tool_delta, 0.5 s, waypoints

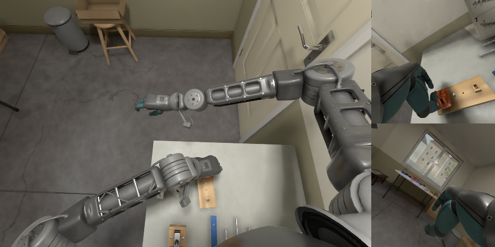R -160 610 288, -57 82 7, -82 -57 9, 24, tips 15 20 124, 15 74 125, 7 43 74, -10 40 66. L 78 657 60, 0 100 0, -96 0 -28, 4, tips 18 -33 106, 18 -61 108, 6 -43 74, -10 -40 66. Base. Camera 729, 0 93 36, 100 0 0

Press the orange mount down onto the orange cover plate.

R500500500500501501499t500500500i500500500m500500500r500500500 L501500497500500500496t499495500i500510499m500500500r500500500 B500500500
